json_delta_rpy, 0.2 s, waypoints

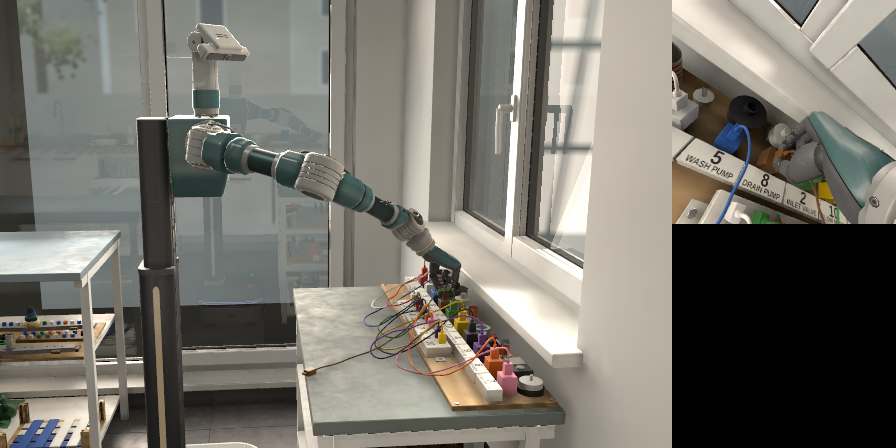R 692 -213 875, 5 0 -100, 100 -6 5, 3, tips 15 34 124, 16 59 125, 6 45 63, -10 43 56, -22 41 51. Base. Camera 182 -1980 1434, 11 97 -20, 99 -12 1

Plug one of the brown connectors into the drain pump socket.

{"arm": {"position": {"x": -3.5, "y": -3.8, "z": -14.8}, "rotation": {"roll": -0.4, "pitch": 0.6, "yaw": 0.8}, "grip": 0.00, "thumb": {"thumb_x": 4.1, "thumb_y": 34.0, "thumb_z": -16.3}, "index": {"index_x": 7.3, "index_y": -34.5, "index_z": -18.4}, "middle": {"middle_x": 0.0, "middle_y": 0.0, "middle_z": 0.3}, "ring": {"ring_x": -0.1, "ring_y": 0.1, "ring_z": -0.1}, "little": {"little_x": 0.3, "little_y": 0.0, "little_z": -0.1}}, "base": {"forward": -0.1, "left": -0.1, "turn_left": 0.0}}
